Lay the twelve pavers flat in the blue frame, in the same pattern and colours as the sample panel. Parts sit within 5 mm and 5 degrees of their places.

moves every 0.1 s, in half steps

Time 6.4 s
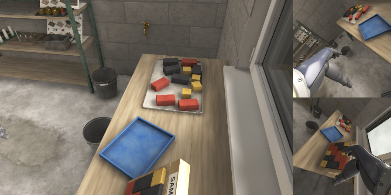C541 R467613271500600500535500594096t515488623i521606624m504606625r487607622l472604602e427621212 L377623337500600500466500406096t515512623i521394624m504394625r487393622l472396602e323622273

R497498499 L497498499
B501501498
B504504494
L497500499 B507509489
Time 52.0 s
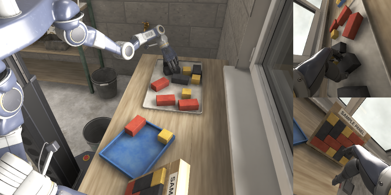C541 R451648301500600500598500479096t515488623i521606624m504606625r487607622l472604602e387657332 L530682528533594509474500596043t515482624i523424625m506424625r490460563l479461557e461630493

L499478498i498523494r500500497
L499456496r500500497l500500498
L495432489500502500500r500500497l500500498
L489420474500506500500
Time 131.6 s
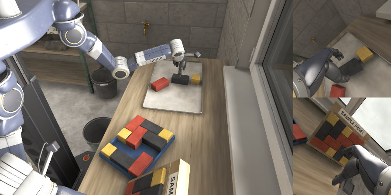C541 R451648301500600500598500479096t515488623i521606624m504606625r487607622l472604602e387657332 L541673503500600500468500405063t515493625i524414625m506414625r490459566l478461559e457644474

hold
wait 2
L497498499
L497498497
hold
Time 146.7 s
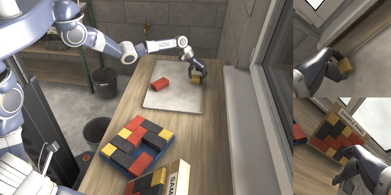C541 R451648301500600500598500479096t515488623i521606624m504606625r487607622l472604602e387657332 L564683501500600500404500528043t515483624i524425625m506425625r490459563l479460557e467630487

L499496498t504456484i497524494m499522493r500500497l501499498
L499478498l501499498
L497456497t505457484m499522492r500500497l501499498
L492432490i498524493l500500498
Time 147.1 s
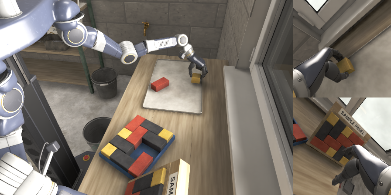C541 R451648301500600500598500479096t515488623i521606624m504606625r487607622l472604602e387657332 L564678501500600500404500528043t515483624i523425626m506425625r490459561l479460555e466630487

L482422473500502500500
L464434437500506500500r500499497l500500498
L446456403500508500500e462546485
L439478387500510500500
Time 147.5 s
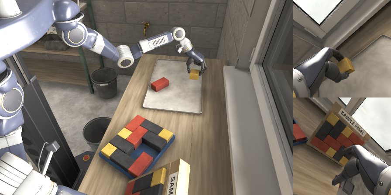C541 R451648301500600500598500479096t515488623i521606624m504606625r487607622l472604602e387657332 L558666491500600500405500530043t515483624i524425625m507425625r490459558l479460553e460636486

L438490383500510500500r500499499l500499499
L438496383498510501500
L438498383498510501500
L438498383499510503500r499499499
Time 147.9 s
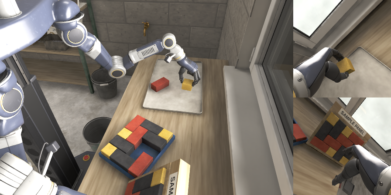C541 R451648301500600500598500479096t515488623i521606624m504606625r487607622l472604602e387657332 L543664462501600500407501538043t515483624i524425625m507425625r490458557l478459552e451647478

L436498384501510502500
L436498384500508500500
L438498385498508501500e476518473
L438500385498510501500e484514476
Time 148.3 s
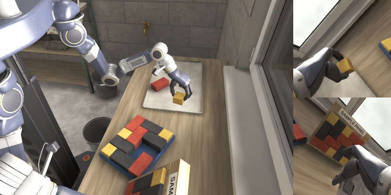C541 R451648301500600500598500479096t515488623i521606624m504606625r487607622l472604602e387657332 L530664436500600500410500544043t515483624i524425625m507425625r490457556l478458551e445652470

L437500387500510500500e487512473
L436498385501510502500e493508473
L436496385498508501500e503502475
L437498387498508501500
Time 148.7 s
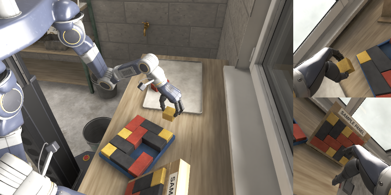C541 R451648301500600500598500479096t515488623i521606624m504606625r487607622l472604602e387657332 L516664410500600500413500550043t515483624i524425625m507425625r490457556l478458551e443654464

L440498388500510500500
L441498392500510500500
L444500400498508501500
L453506416498506501500
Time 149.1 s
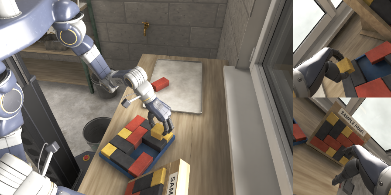C541 R451648301500600500598500479096t515488623i521606624m504606625r487607622l472604602e387657332 L503664385499600500417499556043t515483624i524425625m507425625r490457556l478458551e447653457

L462512433500506500500
L475516459
L485518480
L493512492498502501500
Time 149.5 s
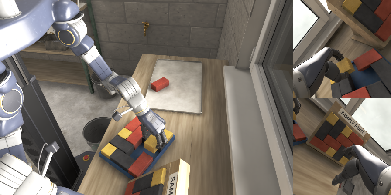C541 R451648301500600500598500479096t515488623i521606624m504606625r487607622l472604602e387657332 L497667375499600500419499558043t515483624i524425625m507425625r490457556l478458551e448653453

hold
hold
hold
hold
L500496504
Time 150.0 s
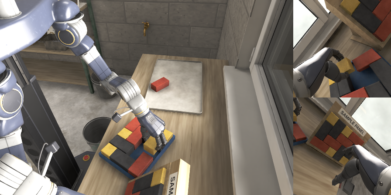C541 R451648301500600500598500479096t515488623i521606624m504606625r487607622l472604602e387657332 L497669374499600500419499559043t515483624i524425625m507425625r490457556l478458551e448653454

L500498506
L500498504
hold
hold
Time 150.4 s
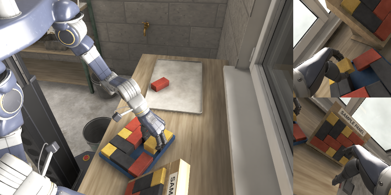C541 R451648301500600500598500479096t515488623i521606624m504606625r487607622l472604602e387657332 L497669374499600500419499559043t515483624i524425625m507425625r490457556l478458551e448653454

L498504501
L496510502
L496514502
L498518501
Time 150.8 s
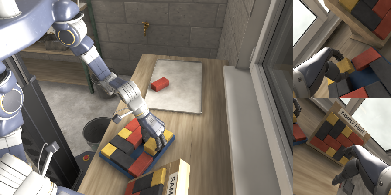C541 R451648301500600500598500479096t515488623i521606624m504606625r487607622l472604602e387657332 L497671374499600500419499559043t515483624i524425625m507425625r490457556l478458551e446654454

L497524503
L495526504
L495524504
L499522503
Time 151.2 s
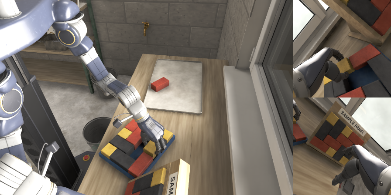C541 R451648301500600500598500479096t515488623i521606624m504606625r487607622l472604602e387657332 L496677375499600500419499559043t515483624i524425625m507425625r490457556l478458551e443655455

L500522500
L502520499
L502512499
L502504499
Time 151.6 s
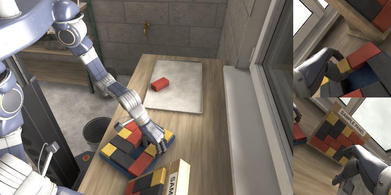C541 R451648301500600500598500479096t515488623i521606624m504606625r487607622l472604602e387657332 L497681374499600500419499559043t515483624i524426625m507425625r490457556l478458551e441656455

hold
L501502502
hold
hold
L498498501
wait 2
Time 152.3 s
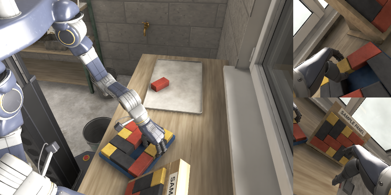C541 R451648301500600500598500479096t515488623i521606624m504606625r487607622l472604602e387657332 L497681374499600500419499559043t515483624i524426625m507426625r490457556l478458551e441656455

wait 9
Lt503464489i498518495m499517494
Lt501485498i499507499m500507499
Lt500501500i500499500m500499500
Lt500502500i500498500m500498500
Lt500503500i500497500m500497500
Lt500503500i500496500m500496500
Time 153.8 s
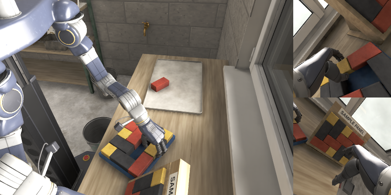C541 R451648301500600500598500479096t515488623i521606624m504606625r487607622l472604602e387657332 L497681374499600500419499559048t515487625i524423625m506423625r490457556l478458551e441656455

Lt501506499i500494500m500493500r500501504l500501503
Lt500503500i500497500m500496500
L499498503i500496500m500497500r501503504l501503504
L499484503t500502500i500495500m500496500r500501505l501501504
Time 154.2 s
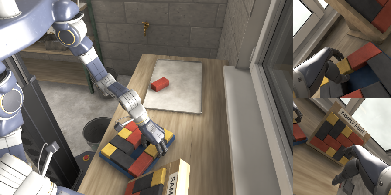C541 R451648301500600500598500479096t515488623i521606624m504606625r487607622l472604602e387657332 L497681374499600500419499559058t515491624i524419625m506418625r490459560l478459554e441656455

L500464504r500501505l501501504
L502448521500502500500
L505442545500504500500r500500502l500500502
L508450572500504500500r500500502
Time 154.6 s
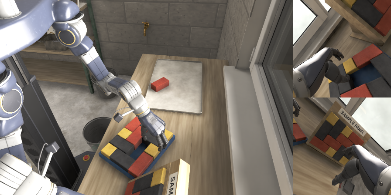C541 R451648301500600500598500479096t515488623i521606624m504606625r487607622l472604602e387657332 L498671379499600500420500560063t515493624i524414625m507414625r490460565l479461559e443655456

L509468591500506500500r500500501
L511484601500508500500
L510492604500506500500
L510496604500506500500
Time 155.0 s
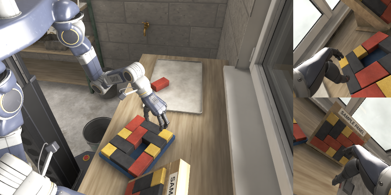C541 R451648301500600500598500479096t515488623i521606624m504606625r487607622l472604602e387657332 L500666400499600499423500564064t515493624i524414625m507414625r490460566l478461559e433658460

L511498601500506500500
L511500601502506499500
L510500604502508499500
L510500604500508500500
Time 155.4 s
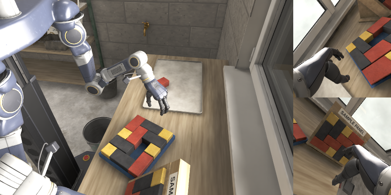C541 R451648301500600500598500479096t515488623i521606624m504606625r487607622l472604602e387657332 L503666423500600499426500568064t515493624i524414625m506414625r490460566l478461559e425659460

L512500603500506500500
L512500603503506501500
L512498603503506501500e519494531
L512498603500506500500
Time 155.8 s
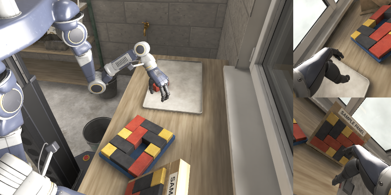C541 R451648301500600500598500479096t515488623i521606624m504606625r487607622l472604602e387657332 L505666446499600500430500571064t515493624i524414625m506414625r490460566l478461559e427658464

L510500604500508500500
L509500602502508499500
L511498601502506499500
L512500603500506500500
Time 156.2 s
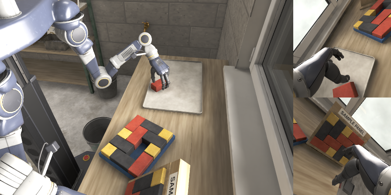C541 R451648301500600500598500479096t515488623i521606624m504606625r487607622l472604602e387657332 L507666467500600500433500574064t515493624i524414625m506414625r490460566l478461559e432656473

L511504601500506500500
L509512587500504500500
L506520569502504499500
L503526544502504499500
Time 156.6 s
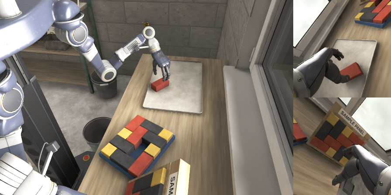C541 R451648301500600500598500479096t515488623i521606624m504606625r487607622l472604602e387657332 L510669489500600499437500577064t515493624i524414625m506414625r490460566l478461559e436652481

L500526522
L499516507
hold
hold
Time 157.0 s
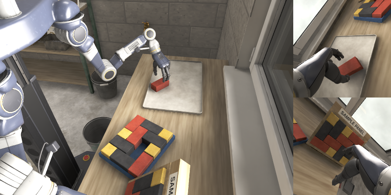C541 R451648301500600500598500479096t515488623i521606624m504606625r487607622l472604602e387657332 L510673492500600500437500578064t515493624i524414625m506414625r490460566l478461559e436651481

hold
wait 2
L499498496
hold
hold
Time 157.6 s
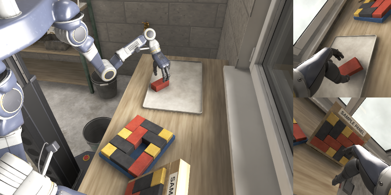C541 R451648301500600500598500479096t515488623i521606624m504606625r487607622l472604602e387657332 L510673492500600500437500578064t515493624i524414625m506414625r490460566l478461559e436652481

hold
L498514501
L498530501t500499500
L497534499t500492500i500504500m500503500
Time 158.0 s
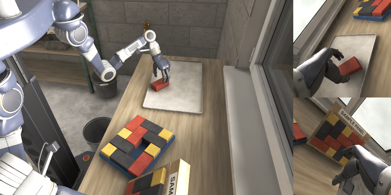C541 R451648301500600500598500479096t515488623i521606624m504606625r487607622l472604602e387657332 L510676492500600500437500578064t515493624i524414625m506414625r490460566l478461559e435652480

L498532501t500496500i500503500
L498524501t500489500i500511500m500511500
L500514500t500489500i500512500m500512500
Lt500489500i500512500m500512500
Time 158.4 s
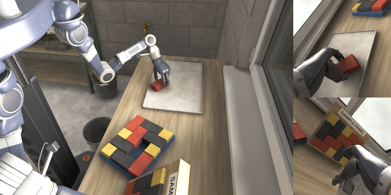C541 R451648301500600500598500479096t515488623i521606624m504606625r487607622l472604602e387657332 L510682492500600500437500578046t515484624i524423626m507423625r490460566l478461559e434653479

L497500499t501492499i500502499m500502499
Lt502474494i499509498m499509497r500500497l501500498
Lt504459486i498517496m499516494
Lt504459485i498520495m499519493r500500497l501499497
